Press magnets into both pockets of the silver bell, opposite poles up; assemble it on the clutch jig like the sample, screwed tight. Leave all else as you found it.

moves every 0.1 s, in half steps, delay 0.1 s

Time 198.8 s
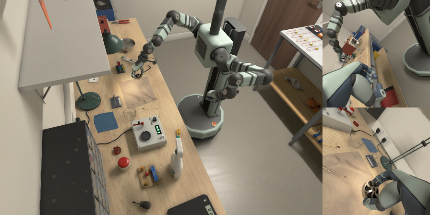C551 R467748519500600500417500444042t513511604i520566605m505565605r492536547e526681590 L586746460500600500563500422006t514474590i515447592m505464563r491466556e653699469

hold
R500500504
hold
R500498504
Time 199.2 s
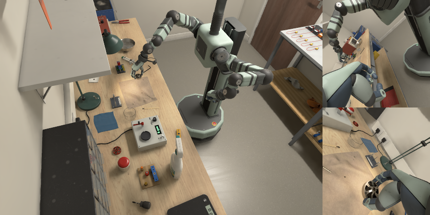C551 R467748519500600500417500444042t513511604i520566605m505565605r492536547e526681590 L586746460500600500563500422006t514474590i515447592m505464563r491466556e653699469

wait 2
R502498504
R501498506
R501498508 B501501501
R503498512500502500500 B502503502
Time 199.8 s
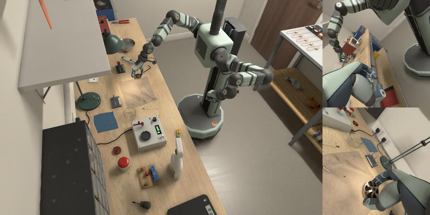C551 R467748519500600500417500444042t513511604i520566605m505565605r492536547e526681590 L586746460500600500563500422006t514474590i515447592m505464563r491466556e653699469

R502498514 B502504503
R500498516 B503504503
R501498522500502500500 B504505504
R501498528 B504506504
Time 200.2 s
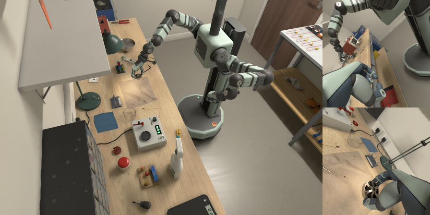C551 R467748519500600500417500444042t513511604i520566605m505565605r492536547e525679590 L587746458500600500563500423006t514474590i515447592m505464563r491466556e654699467

R500498530 B504507505
R500496532500502500500 B505508506
R502498534 B506509506
R502500536500504500500 B506509507
